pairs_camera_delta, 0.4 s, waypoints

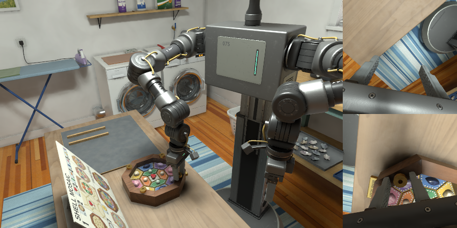R 32 246 1026, 5 89 46, -53 41 -74, 38. L 297 219 747, 2 88 47, 42 -43 80, 80. Base. Camera 763, -5 -89 -46

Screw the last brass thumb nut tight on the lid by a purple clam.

R: position x=-1 y=-1 z=-1 rotation rx=-2.2 ry=-46.1 rz=-23.4 | L: position x=+0 y=+0 z=+0 | base forward=+0 left=+0 turn_left=+0.0
